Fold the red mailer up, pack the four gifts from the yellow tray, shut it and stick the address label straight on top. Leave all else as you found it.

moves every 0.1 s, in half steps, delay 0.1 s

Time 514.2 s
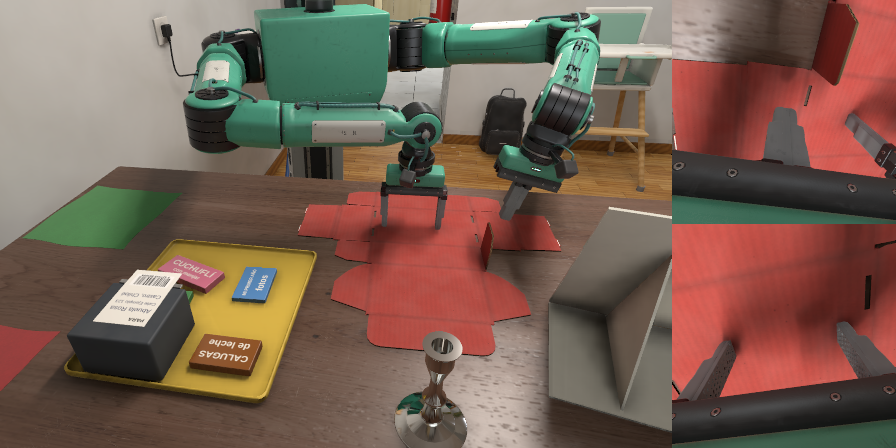C532 R537624444500600500401501514099e444565442 L580613431477597503404477514000e632547513

L521508540499500490500e517492530
L521510540501500492500e516492528
L521508540501500492500
L520510542499500490500
L520510542499500490500
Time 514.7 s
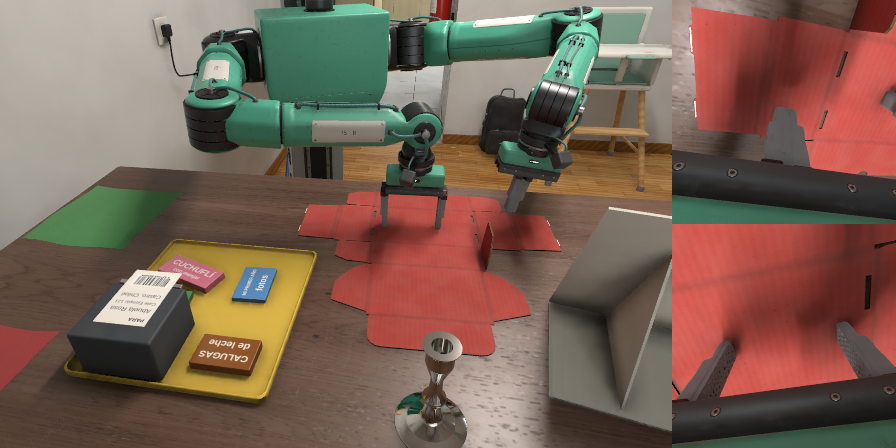C532 R537624444500600500401501514099e444565442 L587615441486599502402486514000e637545523

L520510542499500492500
L521510540499500492500
L521510540501500492500
L521508540501500492500
L519512540499500492500
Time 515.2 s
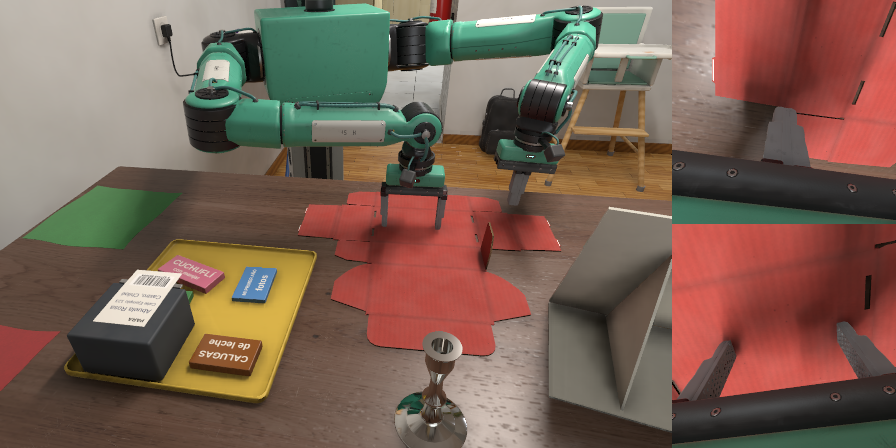C532 R537624444500600500401501514099e444565442 L593618453494600500401494514000e642546533

L511524531499500494500
L502536522500500496500e502506504
L499532510
L498520502500500498500
hold
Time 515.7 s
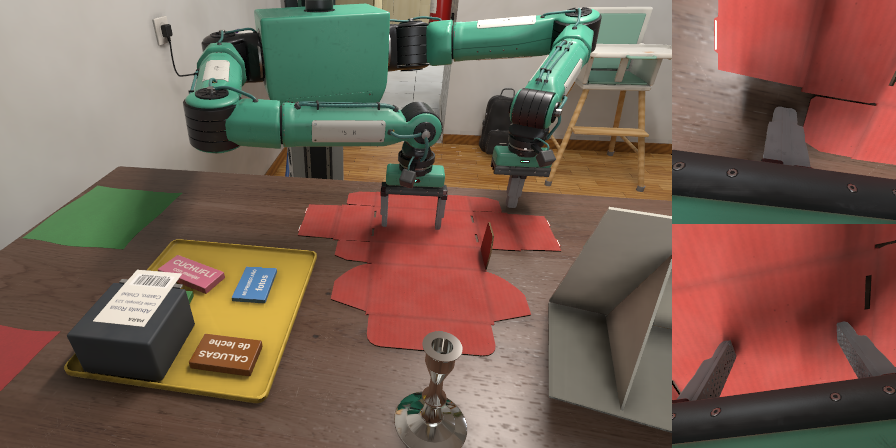C532 R537624444501600500401501514099e444565442 L596625460499600500401499514000e644548538

hold
L490502501
L480502504
L474502504
L478502502
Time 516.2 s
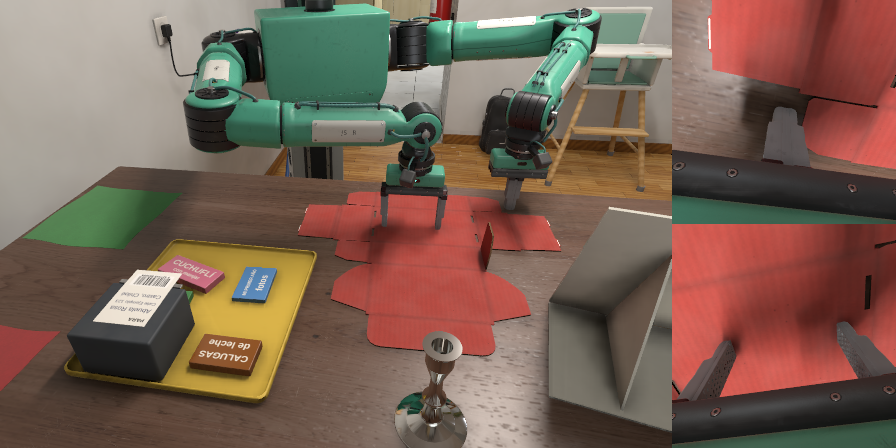C532 R537624444500600500401501514099e444565442 L594626461501600500401501514000e644548537

L486502501
L488500503502502504500
R498518502 L488488503502502518500
L488474501503500532500
L486468501505500539500
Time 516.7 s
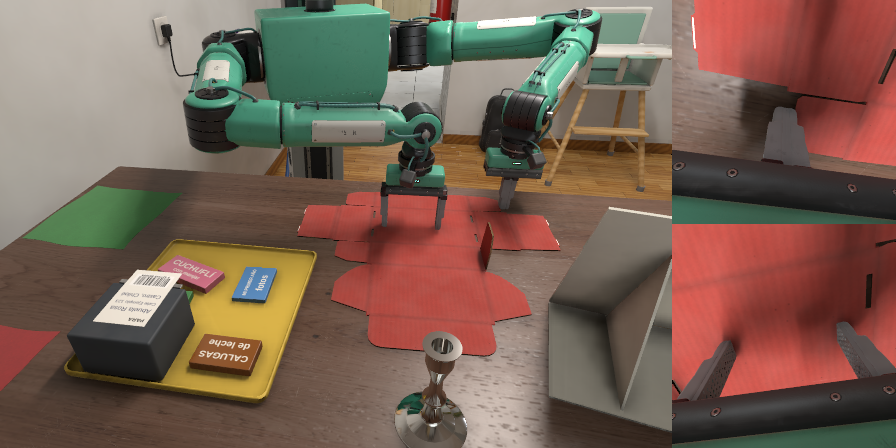C532 R537624444500600500401500514099e444565442 L592625461496600501401496515000e644548537

L480470500506500541500
L474474502506500541500
L470480503505500539500
L464486503505500535500e503514506
L466488503503500530500e502506504
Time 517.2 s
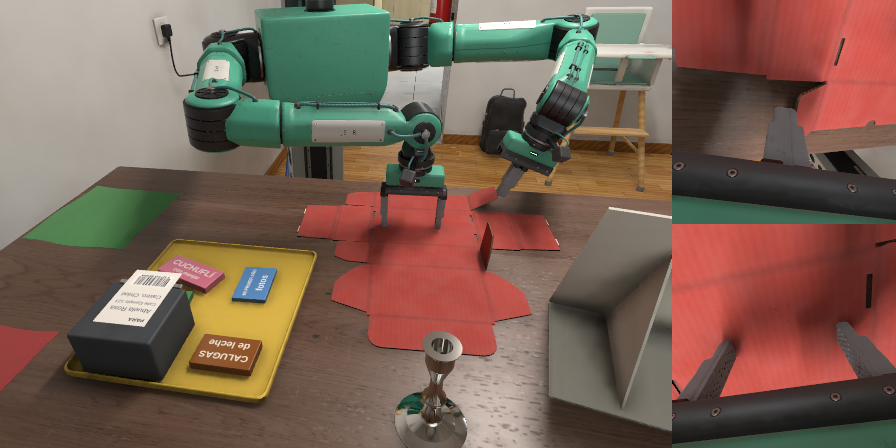C532 R537624444500600499401501514099e444565442 L588618462461592506409461513000e647552543

L467490505502500522500e500504500
L467496507501500512500e500508498
L461504507501500506500
L455512508
L449516507
